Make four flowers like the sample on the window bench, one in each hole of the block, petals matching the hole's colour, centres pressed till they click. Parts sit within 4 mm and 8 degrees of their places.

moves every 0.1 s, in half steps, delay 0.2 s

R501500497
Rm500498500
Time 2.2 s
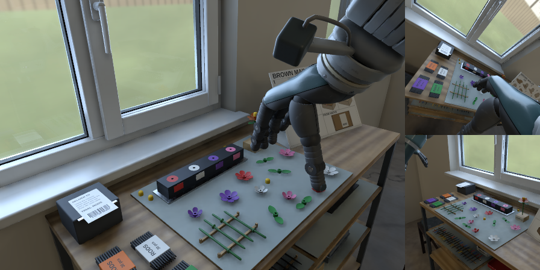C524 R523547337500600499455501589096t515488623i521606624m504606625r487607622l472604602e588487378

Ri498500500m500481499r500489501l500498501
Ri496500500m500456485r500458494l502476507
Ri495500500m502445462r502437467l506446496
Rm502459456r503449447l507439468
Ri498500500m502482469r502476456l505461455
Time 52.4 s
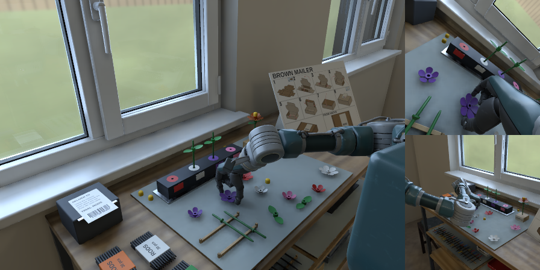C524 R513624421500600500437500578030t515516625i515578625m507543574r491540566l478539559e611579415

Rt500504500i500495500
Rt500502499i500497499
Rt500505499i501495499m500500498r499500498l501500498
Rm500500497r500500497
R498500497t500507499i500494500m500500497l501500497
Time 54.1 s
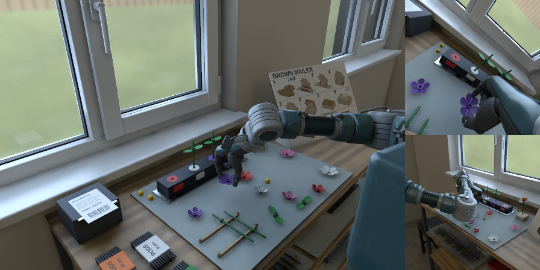C524 R511607427500600500435500576026t515518624i515575625m507544566r490541559l479540554e609569418

R479426568500494500500e474458507
R478434573
R479442578500496500500
R479452578503496501500
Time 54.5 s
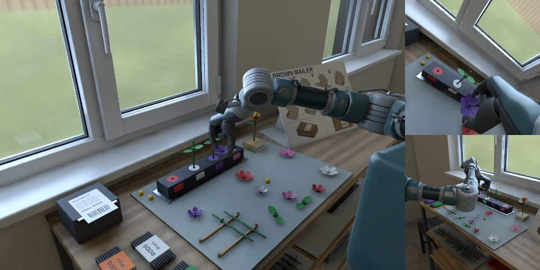C524 R507591441500600500433500574026t515518624i515575625m507544566r490541559l479540554e605560420

R479474568503496501500
R484496553
R490512533
R495516515
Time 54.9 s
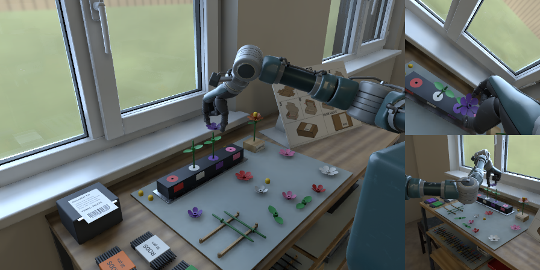C524 R503583457500600500431500572026t515518624i515575625m507544566r490541559l479540554e598556420

R498514501
hold
hold
hold
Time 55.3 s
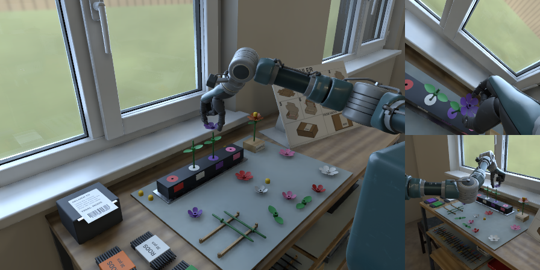C524 R502586460500600501431500572026t515518624i515575625m507544566r490541559l479540554e597557419

R499506498501498502500
R499512498503496501500
R499514498
R499512498
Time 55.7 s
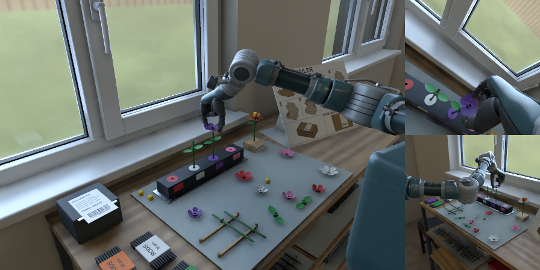C524 R502588460500600501430499571026t515518624i515575625m507544566r490541559l479540554e598558419

R499518498
R499524498
R498526497
R498522497t500504500i500496500e502506499
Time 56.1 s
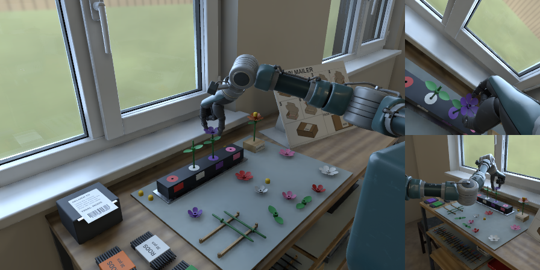C524 R502591460500600502430499571026t515518624i515575625m507544566r490541559l479540554e598560419

Rt500501500i500499500
R501502497t500499500i500501500
Rt500499500i500501500
Rt500498500i500502500
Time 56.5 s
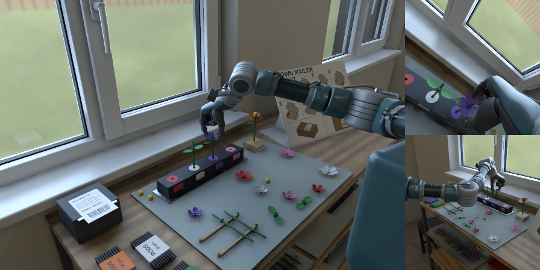C524 R502594460500600502430499571028t515517624i515576626m507544566r490541559l479540554e598561419

Rt500497500i500502500
Rt500494500i500506500m500500501r500500501l500500501
Rt500496500m500499505r500500502l500500502
Rm500500506
Rt500499500m500500506r500500502l500500502
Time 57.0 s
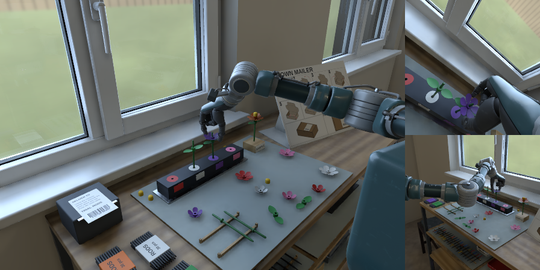C524 R502595460500600502430499571034t515513624i515580626m507544566r490541560l478540554e598561419

Rr500500502
Rm500500502r500500502l500500502
Rr500500502
Rr500500502
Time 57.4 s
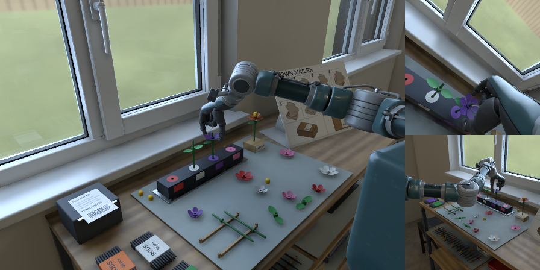C524 R502595460500600502430499571037t515511624i515582626m507544573r490541563l478540557e598561419

Rm500500501l501500501
R499496498r500500501
R499486498r500499501
R502472496l500499501
R517452494
R541442493500502500500
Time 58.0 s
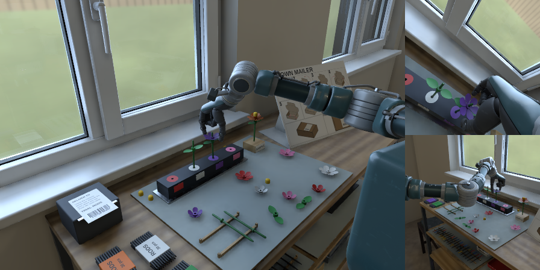C524 R502593461500600502430499571037t515511624i515582626m507544574r490541565l479540559e598560419

R571460492500504500500
R595488489500508500500
R605508490499508498500e597506495
R604514488499508498500
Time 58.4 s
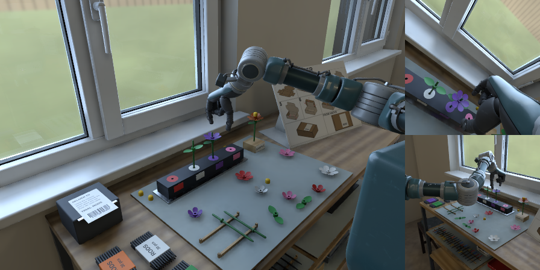C524 R513584459500600502431498572037t515511624i515582626m507544574r490540566l478539559e611558420

R601520487497508499500
R601524487500508500500
R602528489500508500500
R601528490499508498500
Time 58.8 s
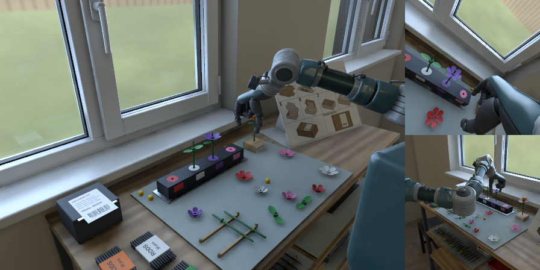C524 R534588457500600501436499577037t515511624i515582626m507544574r490540566l478539559e631560416

R600530488499508498500
R597534488499508498500
R597536488500508500500
R598538489500508500500
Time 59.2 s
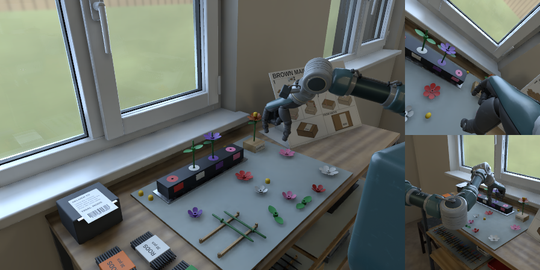C524 R556594455500600501440499580037t515511624i515582626m507544574r490540566l478539559e650562407

R596542491499508498500
R593544490497508499500
R588548489497508499500
R583550489500508500500
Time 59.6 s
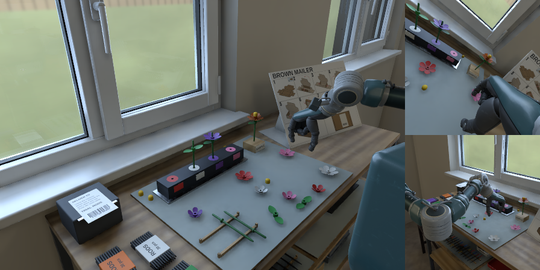C524 R576603454500600501445500584037t515511624i515582626m507544574r490540566l478539559e666559395

R567550493
R549544495500504500500
R527536497
R514526496
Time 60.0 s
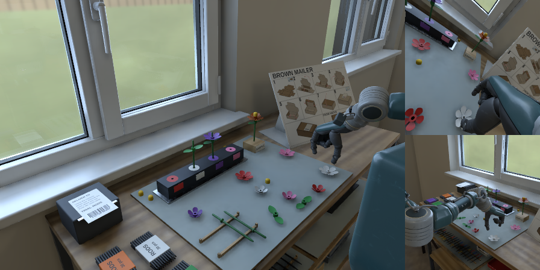C524 R592613452500600500449500586037t515511624i515582626m507544574r490540566l478539559e675556386

R505512497
R501502497
hold
hold
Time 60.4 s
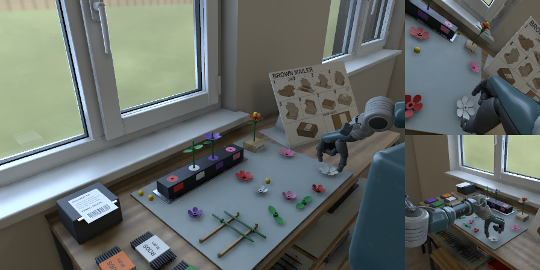C524 R595618452500600500450500587037t515511624i515582626m507544574r490540566l478539559e676555385

hold
R499512498
R500524500
R500530500
R499524498
R498514497
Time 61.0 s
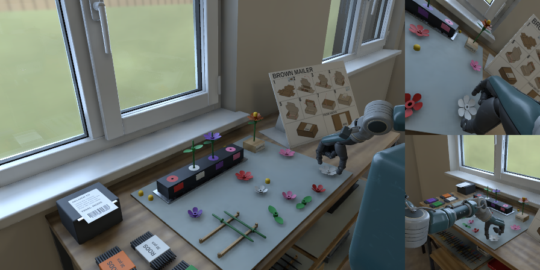C524 R595622452500600500450500586037t515511624i515582626m507544574r490540566l478539559e675556385

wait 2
Rt500503500i500498500
Rt500505500i500496500
Ri500496500
Rt500504500i500495500
